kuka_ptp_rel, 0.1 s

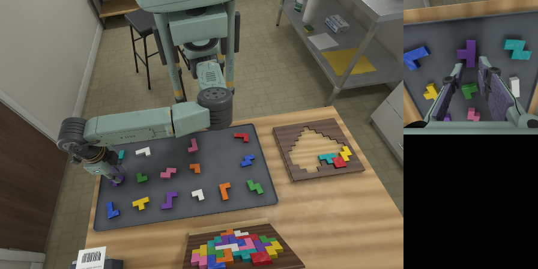R joints -5 108 85 93 72 94 7, 606 -366 51, 0 0 -100, -99 12 0, 27. Torso joints 589. Base. Camera 942 -56 704, -56 0 -83, 14 98 -10

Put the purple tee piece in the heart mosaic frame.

PTP_REL {A1 0.00, A2 -0.22, A3 0.19, A4 0.19, A5 0.21, A6 -0.21, A7 0.15}
